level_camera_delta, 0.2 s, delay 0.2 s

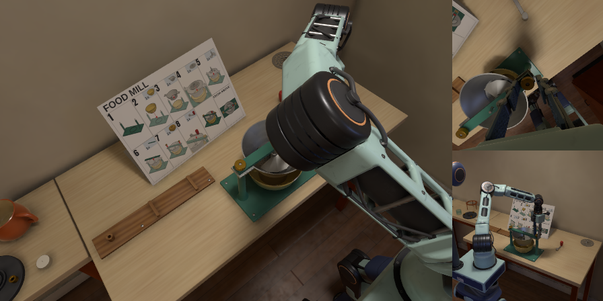R 179 646 553, 0 100 -1, 98 0 21, 41. Base. Camera 850, -7 82 57, 100 8 0

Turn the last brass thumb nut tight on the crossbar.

R500500500500400501500 B500500500
